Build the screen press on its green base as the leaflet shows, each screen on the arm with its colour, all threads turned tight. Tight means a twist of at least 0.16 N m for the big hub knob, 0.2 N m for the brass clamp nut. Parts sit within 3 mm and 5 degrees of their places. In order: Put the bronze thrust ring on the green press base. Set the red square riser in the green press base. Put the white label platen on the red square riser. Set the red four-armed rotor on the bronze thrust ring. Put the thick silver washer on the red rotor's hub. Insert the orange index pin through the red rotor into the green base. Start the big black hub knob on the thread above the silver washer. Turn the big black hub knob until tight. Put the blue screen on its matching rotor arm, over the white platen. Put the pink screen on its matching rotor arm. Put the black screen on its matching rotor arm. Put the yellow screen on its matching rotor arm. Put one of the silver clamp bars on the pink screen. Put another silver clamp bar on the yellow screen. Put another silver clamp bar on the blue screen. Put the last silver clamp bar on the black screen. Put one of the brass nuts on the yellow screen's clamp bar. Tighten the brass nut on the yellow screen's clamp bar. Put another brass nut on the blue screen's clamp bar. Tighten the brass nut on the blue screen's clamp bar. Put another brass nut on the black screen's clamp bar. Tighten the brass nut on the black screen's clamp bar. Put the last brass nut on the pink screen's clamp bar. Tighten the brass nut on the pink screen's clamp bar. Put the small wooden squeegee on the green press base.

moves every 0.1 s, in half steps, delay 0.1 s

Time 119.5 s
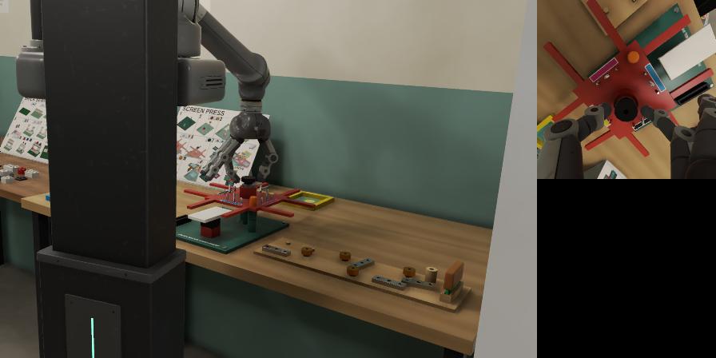C513 R491578607500600500405500469048t500463676i530618663m500534678r470617664e416446594

R501500498500410500500
R500500500500400500500
R502498499500398500500i500501499r500505496
R502498499500398500500r500504496
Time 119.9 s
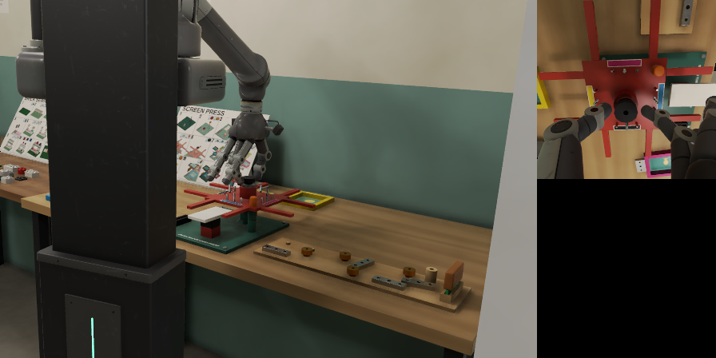C513 R491578607500600500446500416049t500463676i530624657m500535678r470621660e421440593

R501500498500400500500
R502500499500400500500e530476497
R500498500500400500500
R500500500500398500500
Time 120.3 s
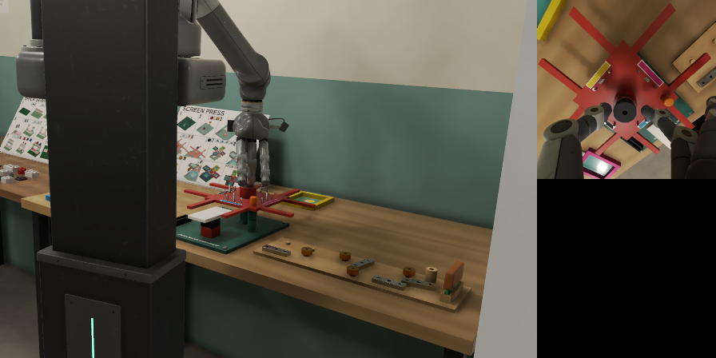C513 R492578607500600500521500402049t500463676i530625657m500535678r470624657e429434593

R502500499500396500500
R502498501500394500500
R500500500498392501500
R498500501498390501500
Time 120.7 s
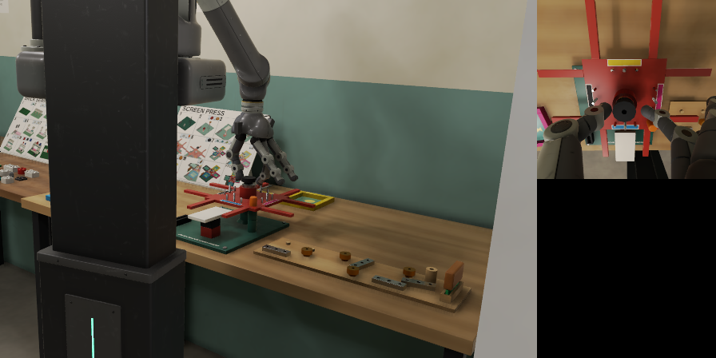C513 R492578607500600500586500448049t500463676i530625657m500535678r470624657e438427591

R501498502500388500500
R502498501500390500500
R500500500501390502500
R498500501501390502500
